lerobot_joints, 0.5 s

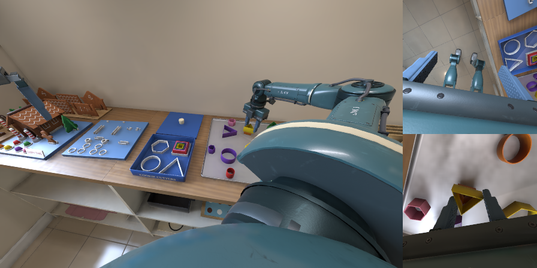R joints 70 99 -84 83 -85 77 -96, 293 -644 53, -1 0 -100, -98 19 1, 46. L joints 123 12 -104 65 -58 98 -129, 511 57 323, 0 0 -100, 0 -100 0, 110. Torso joints 391. Base. Head -46 40. Camera 88 -61 479, 53 -55 -64, -72 -70 0
{"right_j1.pos": 70.5, "right_j2.pos": 99.2, "right_j3.pos": -84.5, "right_j4.pos": 82.5, "right_j5.pos": -85.3, "right_j6.pos": 77.4, "right_j7.pos": -95.8, "right_grip.pos": 42, "left_j1.pos": 122.7, "left_j2.pos": 12.1, "left_j3.pos": -104.1, "left_j4.pos": 64.5, "left_j5.pos": -58.4, "left_j6.pos": 98.1, "left_j7.pos": -129.3, "left_grip.pos": 100, "t1.pos": 391.3, "forward.pos": 0.0, "left.pos": 0.0, "turn_left.pos": 0.0, "pan.pos": -45.8, "tilt.pos": 40.1}

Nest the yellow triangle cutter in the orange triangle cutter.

{"right_j1.pos": 68.6, "right_j2.pos": 98.1, "right_j3.pos": -86.8, "right_j4.pos": 81.6, "right_j5.pos": -84.5, "right_j6.pos": 73.3, "right_j7.pos": -96.1, "right_grip.pos": 38, "left_j1.pos": 122.7, "left_j2.pos": 11.9, "left_j3.pos": -104.1, "left_j4.pos": 64.4, "left_j5.pos": -58.4, "left_j6.pos": 98.1, "left_j7.pos": -129.3, "left_grip.pos": 100, "t1.pos": 391.2, "forward.pos": 0.0, "left.pos": 0.1, "turn_left.pos": 0.0, "pan.pos": -45.8, "tilt.pos": 40.1}
